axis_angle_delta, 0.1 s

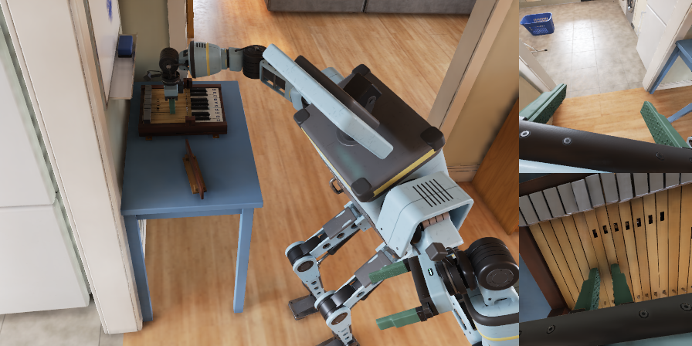R 429 -705 52, 0 1 -100, -28 -96 -1, 18. L 345 413 352, 76 -31 -57, -51 -83 -23, 110. Base. Camera 802 710 1095, -35 -64 -68, -91 42 8

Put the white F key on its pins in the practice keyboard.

right position: 0.0 0.0 0.0; gripper: 2.7
left position: 0.0 0.0 0.0
base: 0.0 0.0 0.0
